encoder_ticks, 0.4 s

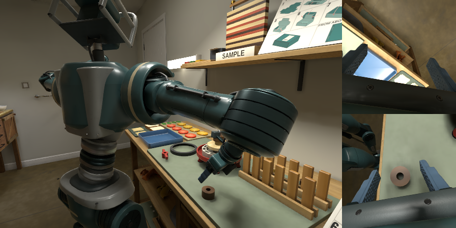R joints 95 116 -126 131 -76 53 -75, 225 -321 103, 14 56 -82, 97 -24 0, 74. L joints 146 84 -117 125 -68 110 -137, 302 359 353, 0 0 -100, 0 100 0, 110. Torso joints 489. Base. Camera -351 -561 461, 80 56 -20, 57 -82 -2
3124,3365,616,3533,1181,2646,1197,74,3705,3005,721,3465,1269,3303,490,110,489,0,0,2048

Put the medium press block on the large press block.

3132,3378,600,3536,1166,2651,1191,74,3705,3005,721,3465,1268,3303,490,110,489,0,0,2048
